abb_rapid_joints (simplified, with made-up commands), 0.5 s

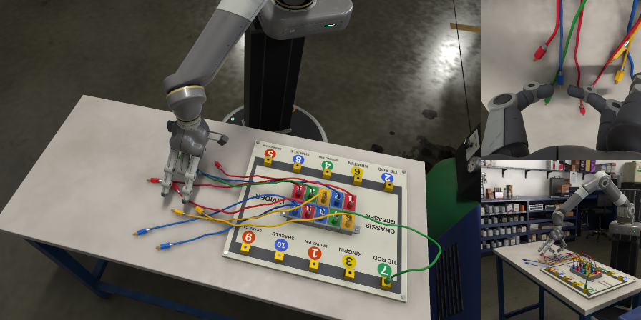R joints 21 49 -31 97 25 49 -51, 487 -408 49, 5 -3 -100, 84 -55 5, 22, tips 0 -24 158, 30 125 157, 0 21 160, -30 125 157. Torso joints 810. Base. Camera 1084 -405 919, -55 12 -83, 22 98 0
MoveAbsJ [20.9,48.8,-31.4,97.0,24.5,48.6,-50.6], v10, fine, tool0;
g_MoveTo 22.1;
Set_thumb [0.0,-24.0,157.8];
Set_index [30.3,124.7,156.7];
Set_middle [0.0,21.4,160.0];
Set_ring [-30.3,124.5,156.6];
Set_torso [810.4];
Set_base [0.0,0.0,0.0];

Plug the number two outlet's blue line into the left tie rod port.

MoveAbsJ [21.3,49.4,-30.9,96.8,25.0,47.8,-50.8], v10, fine, tool0;
g_MoveTo 22.2;
Set_thumb [0.0,-24.3,157.5];
Set_index [30.3,124.3,157.1];
Set_middle [0.0,21.2,160.0];
Set_ring [-30.3,124.3,157.0];
